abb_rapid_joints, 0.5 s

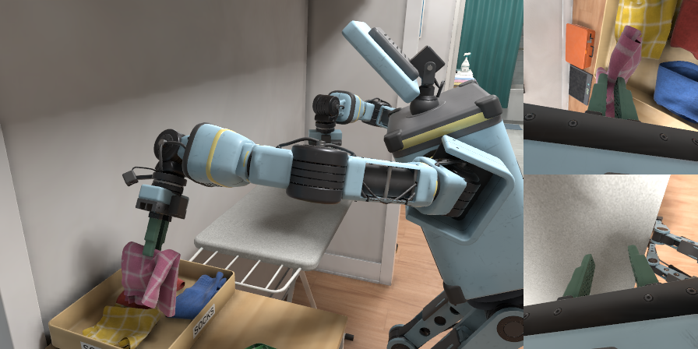R joints 114 61 -74 125 -82 102 -40, 401 -270 1012, 0 0 -100, -97 -26 0, 47. L joints 137 46 -114 67 76 -95 12, 611 513 1053, 6 51 -86, -8 -85 -51, 11. Torso joints 418. Base. Camera 179 1154 1466, 29 -90 -33, -95 -30 -1
T_ROB_R: MoveAbsJ [113.5,61.1,-74.3,125.1,-82.4,101.9,-40.3], vmax, fine, tool0;
T_ROB_R: g_MoveTo 47.4;
T_ROB_L: MoveAbsJ [137.0,46.3,-113.7,67.5,76.1,-94.6,11.6], vmax, fine, tool0;
T_ROB_L: g_MoveTo 11.4;
Set_torso [417.8];
Set_base [0.0,0.0,0.0];

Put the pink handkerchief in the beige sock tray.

T_ROB_R: MoveAbsJ [113.4,61.1,-74.4,125.1,-82.5,101.7,-40.3], vmax, fine, tool0;
T_ROB_L: MoveAbsJ [135.5,47.5,-114.7,64.0,74.2,-91.6,8.0], vmax, fine, tool0;
T_ROB_L: g_MoveTo 5.8;
Set_torso [418.7];
Set_base [0.0,0.1,0.0];
